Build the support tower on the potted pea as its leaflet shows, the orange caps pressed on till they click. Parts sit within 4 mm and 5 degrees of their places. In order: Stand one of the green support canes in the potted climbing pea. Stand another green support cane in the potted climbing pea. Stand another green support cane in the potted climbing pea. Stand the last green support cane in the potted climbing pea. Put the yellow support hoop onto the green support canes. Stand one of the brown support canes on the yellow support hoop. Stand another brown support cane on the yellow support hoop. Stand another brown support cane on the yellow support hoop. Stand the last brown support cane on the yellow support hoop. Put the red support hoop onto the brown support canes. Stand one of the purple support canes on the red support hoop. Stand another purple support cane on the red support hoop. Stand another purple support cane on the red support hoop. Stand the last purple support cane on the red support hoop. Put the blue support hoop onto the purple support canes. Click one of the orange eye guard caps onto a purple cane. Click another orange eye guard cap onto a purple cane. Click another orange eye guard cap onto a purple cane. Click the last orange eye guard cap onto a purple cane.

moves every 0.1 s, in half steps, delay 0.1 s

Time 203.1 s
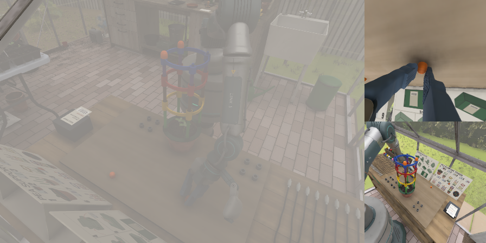C541 R510668340456586474550499413019e540537413

R500402507
R502392508
R500390512
R500388514
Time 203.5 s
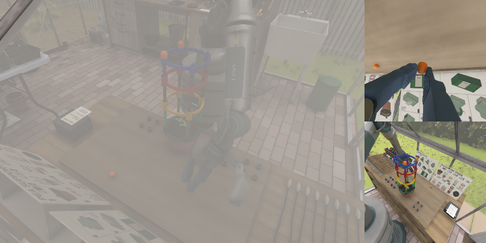C541 R511646341457586474550499413019e540523422

R500388519
R499390523
R499392531
R498398544
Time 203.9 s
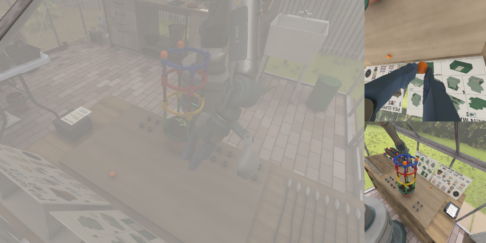C541 R510622345457586474550499413019e540508434

R499402554
R499406564
R499408568500502500500
R497410567
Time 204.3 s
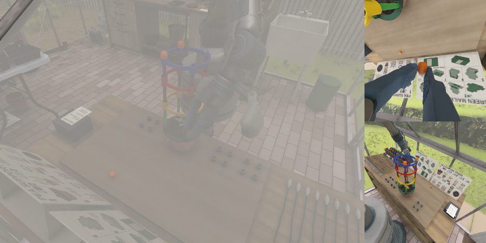C541 R510601357457586474550499413019e540495451

R495408563501500498500
R495404559501500498500
R496402557
R497404560500502500500
